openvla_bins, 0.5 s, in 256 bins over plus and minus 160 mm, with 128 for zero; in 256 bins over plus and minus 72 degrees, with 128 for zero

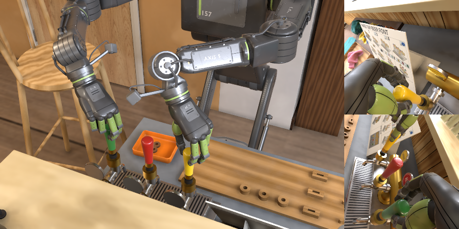R -161 40 1089, 3 76 65, 63 49 -60, 22, tips 15 28 124, 24 65 125, 6 65 125, -10 40 63, -21 39 57. L 39 97 1017, 1 76 65, -64 -49 59, 22, tips 15 -29 124, 24 -65 125, 6 -66 125, -10 -41 64, -21 -39 57. Base. Camera 985, -2 -76 -65

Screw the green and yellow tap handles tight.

128 129 128 130 182 175 17 128 129 127 128 127 128 128 127 127 128 128 124 128 129 125 128 128 128 129 183 175 17 128 127 128 128 129 128 128 129 128 128 128 125 128 128 125 128 128 128
